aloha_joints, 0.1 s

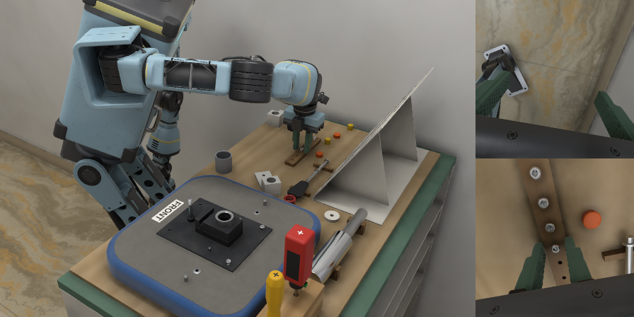R joints 116 20 -114 88 -84 68 7, 517 -87 878, 0 1 -100, 86 -51 0, 27. L joints 21 10 -119 22 -3 -17 92, -24 279 340, -4 9 -100, 50 87 6, 110. Torso joints 447. Base. Camera 417 -1365 1648, -6 84 -54, 100 7 0
[0.364, 0.176, -2.070, 0.385, -0.059, -0.296, 1.604, 1.00, 2.030, 0.345, -1.982, 1.533, -1.474, 1.183, 0.116, 0.24, 0.447, 0.000, 0.000, 0.000]

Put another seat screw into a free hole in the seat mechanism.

[0.364, 0.176, -2.070, 0.384, -0.059, -0.296, 1.604, 1.00, 2.031, 0.345, -1.982, 1.533, -1.474, 1.183, 0.116, 0.00, 0.448, 0.000, 0.000, 0.000]
